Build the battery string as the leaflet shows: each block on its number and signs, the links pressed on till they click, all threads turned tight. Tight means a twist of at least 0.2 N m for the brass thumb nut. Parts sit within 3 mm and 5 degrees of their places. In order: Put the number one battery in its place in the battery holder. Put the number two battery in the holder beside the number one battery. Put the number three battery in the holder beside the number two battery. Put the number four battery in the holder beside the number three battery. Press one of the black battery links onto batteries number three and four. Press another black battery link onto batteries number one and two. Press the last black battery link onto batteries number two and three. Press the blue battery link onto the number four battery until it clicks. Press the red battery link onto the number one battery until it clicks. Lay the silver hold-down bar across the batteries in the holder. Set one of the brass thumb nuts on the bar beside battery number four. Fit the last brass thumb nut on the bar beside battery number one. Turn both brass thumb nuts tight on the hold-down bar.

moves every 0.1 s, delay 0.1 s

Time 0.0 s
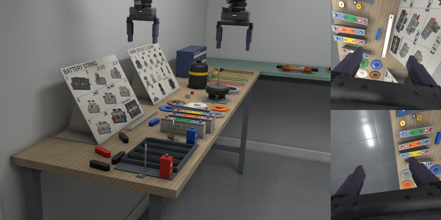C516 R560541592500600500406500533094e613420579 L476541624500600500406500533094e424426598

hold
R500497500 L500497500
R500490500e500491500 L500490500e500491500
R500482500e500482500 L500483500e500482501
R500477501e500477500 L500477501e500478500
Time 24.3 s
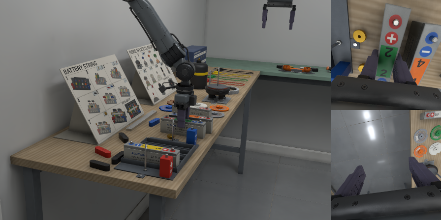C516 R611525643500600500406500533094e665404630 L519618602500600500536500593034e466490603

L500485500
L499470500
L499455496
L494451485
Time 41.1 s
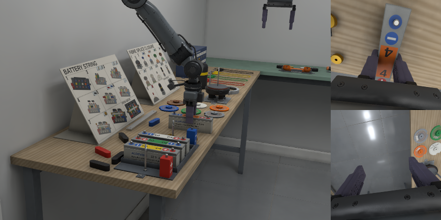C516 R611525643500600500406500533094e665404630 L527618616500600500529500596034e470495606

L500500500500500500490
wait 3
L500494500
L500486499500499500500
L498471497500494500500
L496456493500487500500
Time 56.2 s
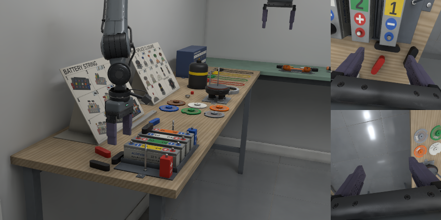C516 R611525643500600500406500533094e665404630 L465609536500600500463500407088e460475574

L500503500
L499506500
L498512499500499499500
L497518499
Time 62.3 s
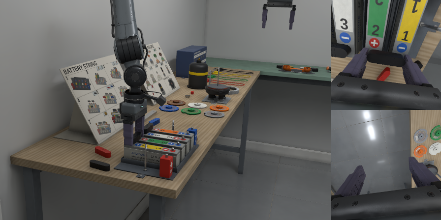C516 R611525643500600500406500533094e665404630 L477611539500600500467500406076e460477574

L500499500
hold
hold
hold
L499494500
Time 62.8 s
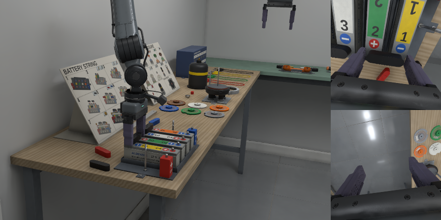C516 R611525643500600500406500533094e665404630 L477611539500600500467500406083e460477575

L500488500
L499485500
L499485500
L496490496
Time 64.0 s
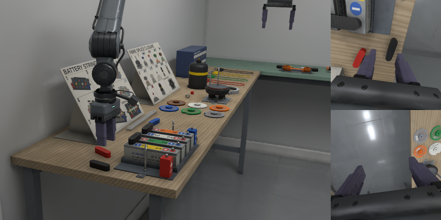C516 R611525643500600500406500533094e665404630 L455609521500600500463500407039e465477564

L496516496
L498507500
hold
hold
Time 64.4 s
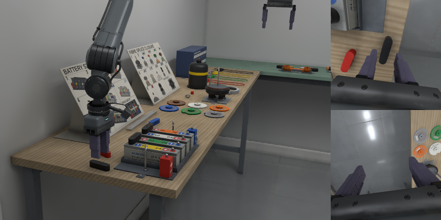C516 R611525643500600500406500533094e665404630 L452616519501600500461500408038e472485559

hold
L500505500500501500500
L500510500500503500500
L500518500500505500500
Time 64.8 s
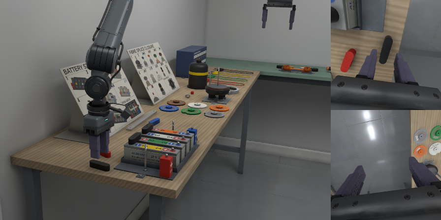C516 R611525643500600500406500533094e665404630 L452617519500600500461500408038e473486558

L499523501500505500462
L500520501500503500500
L500512500
L499505499500501501500
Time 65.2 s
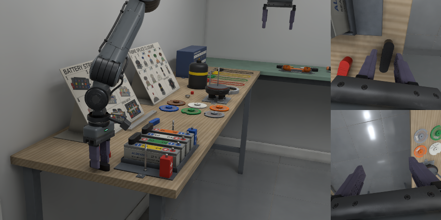C516 R611525643500600500406500533094e665404630 L452625519501600500455500411038e485496555

hold
hold
hold
hold
hold
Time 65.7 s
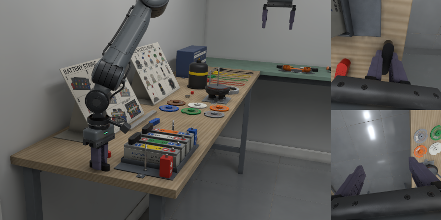C516 R611525643500600500406500533094e665404630 L452627519500600500454500411019e488499555

L500494500
L501487501
L502477502500503500500e460466508
L508470503500505499500
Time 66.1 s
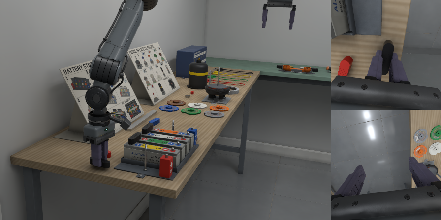C516 R611525643500600500406500533094e665404630 L452623519499600500454500411019e481494556

L516467506500510499500
L531466512500519499500e466472528
L545468516500528499500e473482534
L554478519500534500500e484494529
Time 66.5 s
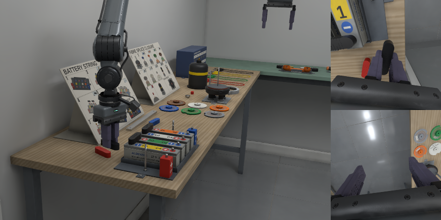C516 R611525643500600500406500533094e665404630 L462608523500600499434499425019e465478565

L559489521500538500500e494504521
L562497523500540499500e501511515
L561500523500540499500e505515510
L560501522500539499500e508518508
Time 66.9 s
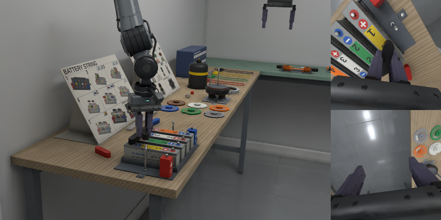C516 R611525643500600500406500533094e665404630 L488603531499600499404499474019e461478576

L557501521500537499500e510520506
L547501518500531500500e511518504
L534503512500523500500
L518507507500513499500
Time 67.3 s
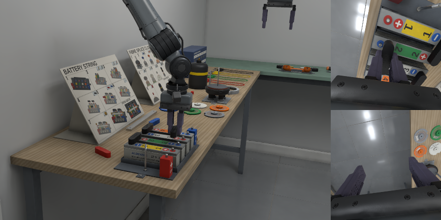C516 R611524643500600500406500533094e665404630 L511603539499600500403499524019e465486579

L507508503500505499500
L502505501500502500500
hold
hold
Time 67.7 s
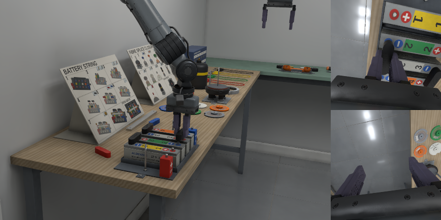C516 R611525643500600500406500533094e665404630 L515606540500600500406500533019e467490579

L499504500
L499508500
L500508501
L500508500
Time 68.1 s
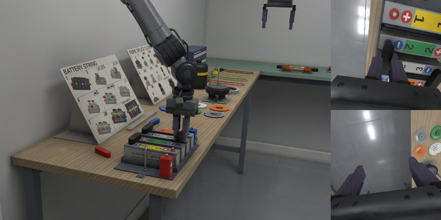C516 R611525643500600500406500533094e665404630 L515608540500600500406500533019e468490578

L500509500
L500510500
L500511501
L500515501
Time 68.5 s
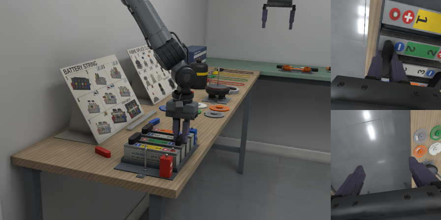C516 R611525643500600500406500533094e665404630 L515610540500600500406500533019e469492578

L500516501
hold
hold
hold
L500509501
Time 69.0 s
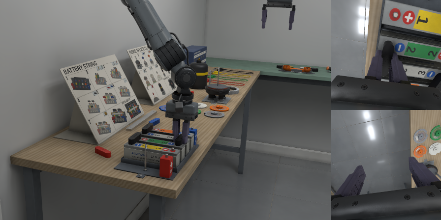C516 R611525643500600500406500533094e665404631 L515611540500600500406500533019e470492578

L500505501
L500501501
L500498501
hold
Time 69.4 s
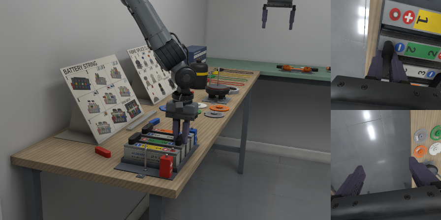C516 R611525643500600500406500533094e665404630 L515611540500600499406500533019e469492578

hold
hold
L500498500501500500512
hold
hold
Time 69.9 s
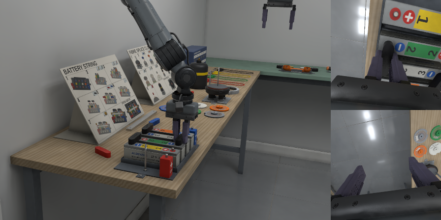C516 R611524643500600500406500533094e665404630 L515611540500600499405500533019e469492578

hold
hold
hold
hold
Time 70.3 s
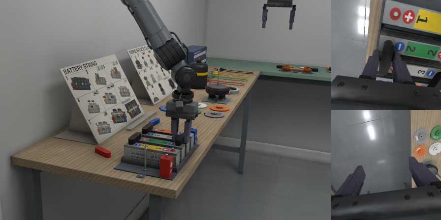C516 R611525643500600500406500533094e665404630 L515610540500600500405500533031e469491578

hold
L500494500500500500507
L500487500
L499481502
L498480506
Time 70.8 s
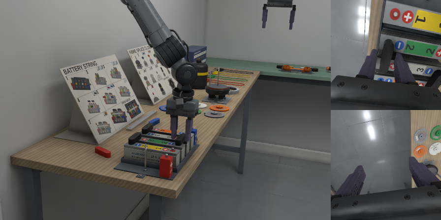C516 R611525643500600500406500533094e665404630 L515608540500600500405500533038e468490578

L494486516500501500500e490492515
L491494528500502500500
L487499544500502500500
L482500553500502500500
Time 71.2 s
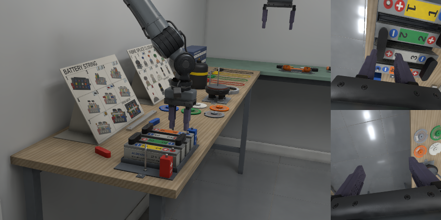C516 R611525643500600500406500533094e665404630 L513601547500600500406500534038e463486585

L480501559500502500500
L481500559500502500500
L482500559500503500500
L481500558500503500500
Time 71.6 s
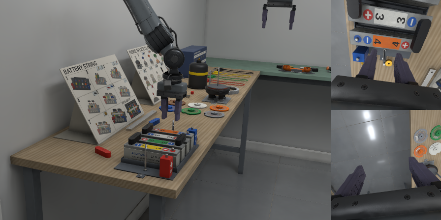C516 R611525643500600500406500533094e665404630 L505601573500600500407500537038e458477601

L481501559500502500500
L480502559500502500500
L480508559500503500500
L481516558
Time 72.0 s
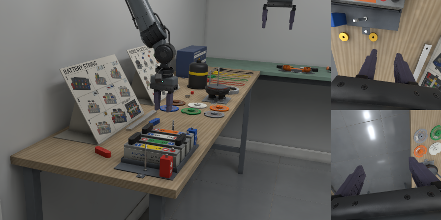C516 R611525643500600500406500533094e665404630 L498602600499600500409499541038e456468613

L483525554499502500500
L485530547499502500500
L489525533500502500500
L494515519
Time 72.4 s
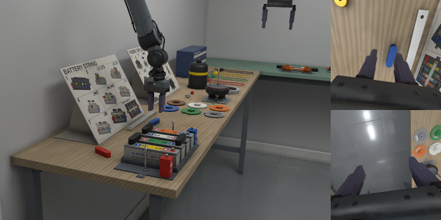C516 R611525643500600500406500533094e665404630 L491612624500600500410500544038e459473617

L497507509
Le502501504
hold
hold
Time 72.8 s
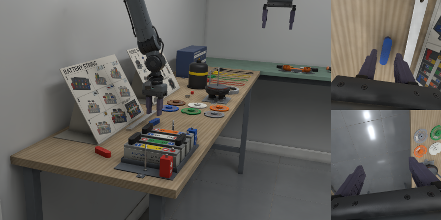C516 R611525643500600500406500533094e665404630 L489616629500600500411500545038e461476618

L500505500
L501510501500501500500
L502517502500502500500
L501522502500502500462
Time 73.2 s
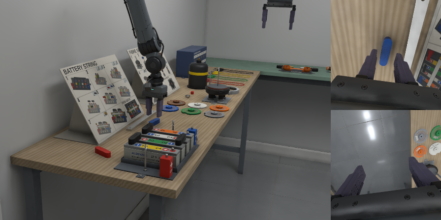C516 R611525643500600500406500533094e665404630 L489618630500600500411500545038e462478618

L501519501
L500512500
L499506500
hold
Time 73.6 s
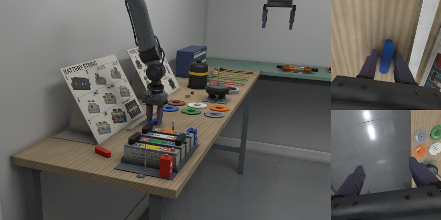C516 R611525643500600500406500533094e665404630 L490626630500600500412500547030e466485617

hold
hold
hold
L500495500
L501487499
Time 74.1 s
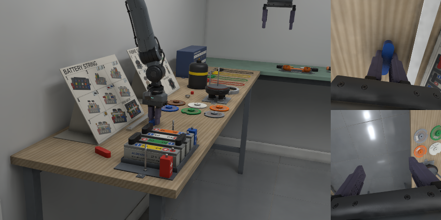C516 R611525643500600500406500533094e665404630 L490626630500600500412500547019e466486617

L502476495
L507466488500499500500
L513460476500498500500
L520460465500498500500
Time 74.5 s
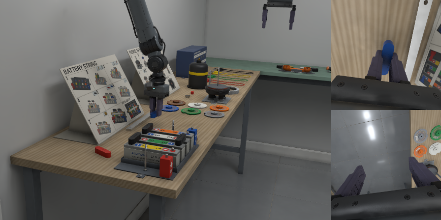C516 R611525643500600500406500533094e665404630 L492614626499600500411499546019e461477618

L526467455500497499500
L529477450500496499500
L530488448500496500500
L530496448500497500500
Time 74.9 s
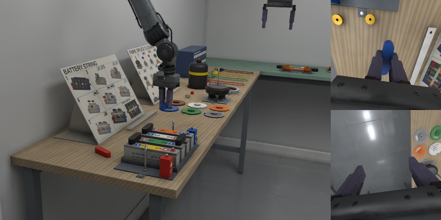C516 R611525643500600500406500533094e665404630 L502601606500600500409500541019e457468616

L530500448500497500500
L529501449500496500500e508525476
L529500450500496500500
L527501453500497500500
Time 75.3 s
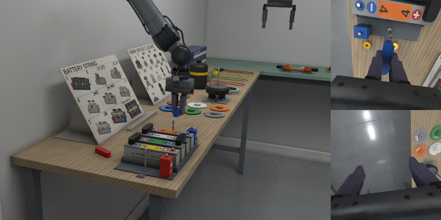C516 R611525643500600500406500533094e665404630 L515601582500600500407500536019e459477606

L522505461500498500500
L516509472500498500500
L509511484
L504511493
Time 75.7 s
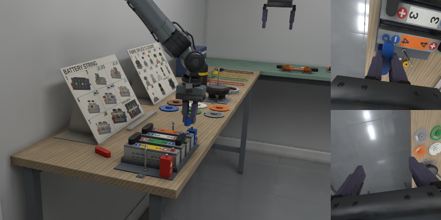C516 R611525643500600500406500533094e665404630 L523604566500600499406500533019e464487594

hold
L500502501
hold
hold
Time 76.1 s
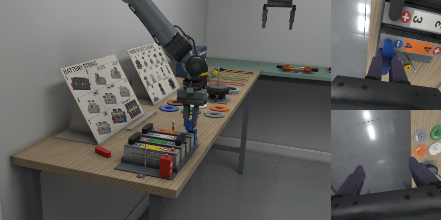C516 R611525643500600500406500533094e665404630 L523606566500600500406500533019e465490592

L500503500
L500507500
L501509500
L500509500
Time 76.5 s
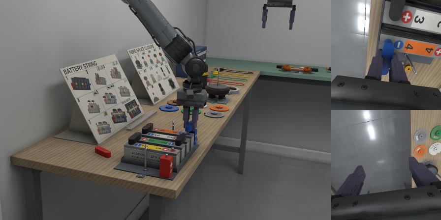C516 R611525643500600500406500533094e665404630 L524608566500600500406500533019e466490592

L500508500
L500509500
L500511500
L500515500
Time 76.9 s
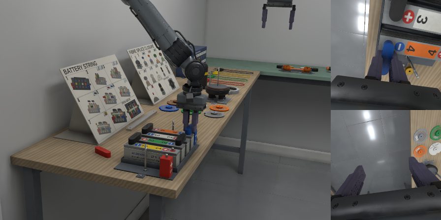C516 R611525643500600500406500533094e665404630 L523611566500600500406500533019e467492591

L500516500
hold
hold
hold
L500509500
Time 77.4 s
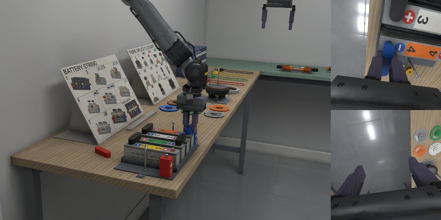C516 R611525643500600500406500533094e665404631 L523611566500600500406500533020e468492591

L500505500
L500501500
L500498500
hold
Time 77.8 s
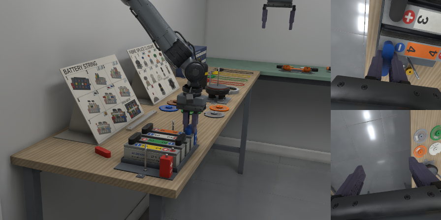C516 R611525643500600500406500533094e665404630 L523611566500600499406500533019e467492591

R500500500
hold
hold
L500498500500500500512
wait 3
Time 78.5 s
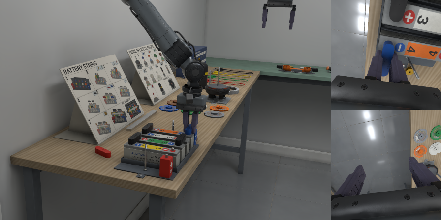C516 R611525643500600500406500533094e665404630 L523611566500600499406500533022e467492591

hold
hold
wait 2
L500493501501500500507
L500487500
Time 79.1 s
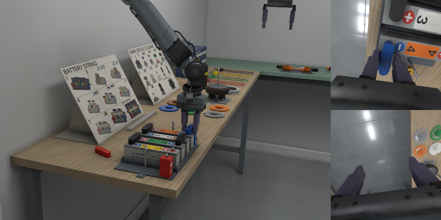C516 R611525643500600500406500533094e665404630 L523611566500600499406500533031e467492591

L500485499
L499486500
L492491498500496500500
L482498494500492500500e493491504
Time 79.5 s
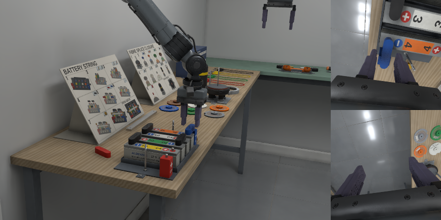C516 R611525643500600500406500533094e665404630 L523604566500600500406500533038e465489592

L467500489500485500500
L453500486500478500500
L442500483500473500500
L439500482500471500500
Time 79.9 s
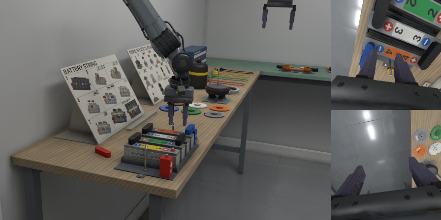C516 R611525643500600500406500533094e665404630 L509604562500600500401500510038e460482593

L438500481500471500500
L438501480500471500500
L438504481500470500500
L439509481500471500500
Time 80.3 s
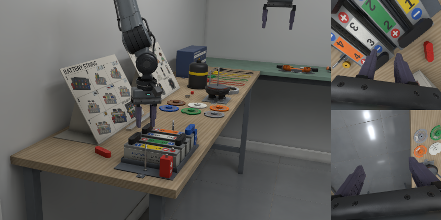C516 R611525643500600500406500533094e665404630 L481604554500600500406500466038e456473592

L442518482500473500500e506509484
L449526484500475500500
L464524489500482500500
L477516492499489501500
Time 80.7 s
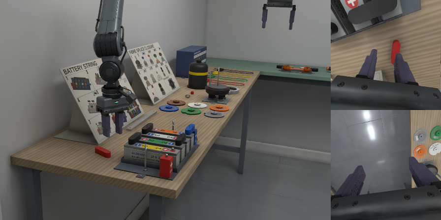C516 R611525643500600500406500533094e665404630 L455612548501600500428501431038e458476584

L489508497500495501500
hold
L500500500
hold
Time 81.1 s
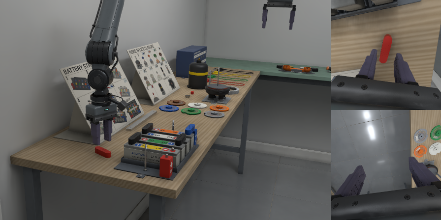C516 R611525643500600500406500533094e665404630 L449616546500600500435500424038e461480580

hold
hold
L500505500
L501511500500501500500
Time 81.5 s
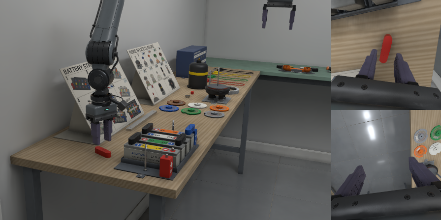C516 R611525643500600500406500533094e665404630 L449617546500600500435500424038e461481580

L502518500500502500500
L502522500500502500462
L501519500
L500512500
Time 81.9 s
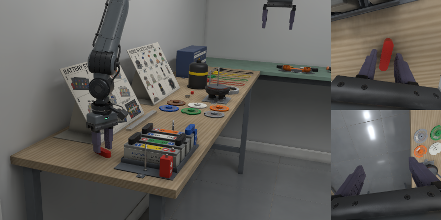C516 R611525643500600500406500533094e665404630 L450624546500600500433500425038e466486577

L499505500
hold
hold
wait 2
L500494500
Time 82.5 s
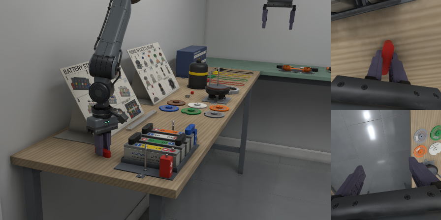C516 R611525643500600500406500533094e665404630 L450627546500600500433500425019e468489575

L501486500500501500500
L503473498500503500500
L510462494500506500500e477470517
L523457487500514500500
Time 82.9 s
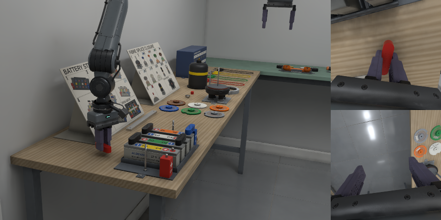C516 R611525643500600500406500533094e665404630 L451620546500600500432500427019e463483578

L537459481500522499500
L548469475500528499500
L554481473500531500500
L558492471500533500500
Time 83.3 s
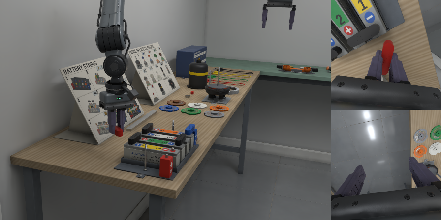C516 R611525643500600500406500533094e665404630 L465603537500600499413500451019e457474583

L558498471500534500500e516520478
L556500472501533500500e520524477
L554501473500531500500e523524477
L545505477500527500500
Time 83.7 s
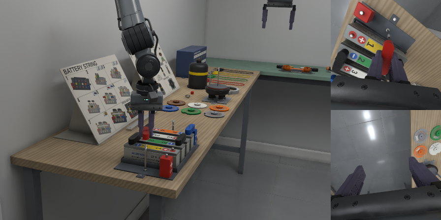C516 R611525643500600500406500533094e665404630 L490601524499600500400499500019e463482573

L534509483500521499500
L520511490500512500500
L508511496500505500500
L502507499
